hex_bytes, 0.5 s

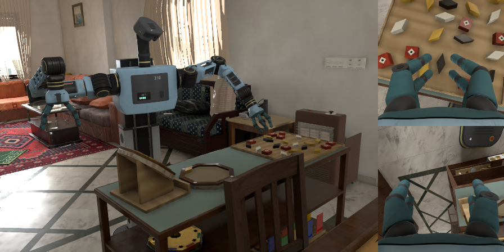R -508 280 1264, 0 100 0, 89 0 46, 112, tips 19 -66 131, 19 66 131, -19 66 131, -19 -66 131. L 388 440 1706, 47 80 -38, -61 -2 -79, 34, tips 19 25 131, 19 -25 131, -19 -25 131, -19 24 131. Base. Camera 1342, -1 24 97, 100 4 0

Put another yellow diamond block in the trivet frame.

8028047FE8008008000008008008008008008008008008008008008007766888D68747F279AB33800800800800800800800800800800800800800800800
